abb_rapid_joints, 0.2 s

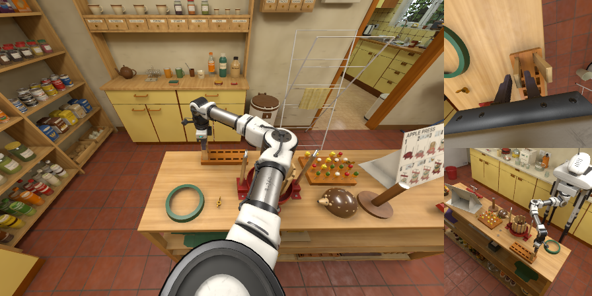R joints 32 93 -92 83 -87 88 -40, 819 94 137, 0 0 -100, 100 2 0, 27. Torso joints 671. Base. Head 0 44. Camera 252 0 666, 72 0 -69, 0 -100 0
MoveAbsJ [32.3,93.2,-92.2,83.0,-86.6,88.1,-40.4], vmax, fine, tool0;
g_MoveTo 26.9;
Set_torso [670.6];
Set_base [0.0,0.0,0.0];
Set_head [0.0,44.0];

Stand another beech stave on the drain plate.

MoveAbsJ [32.3,93.1,-92.2,83.0,-86.6,88.0,-40.3], vmax, fine, tool0;
Set_base [0.0,-0.1,0.0];
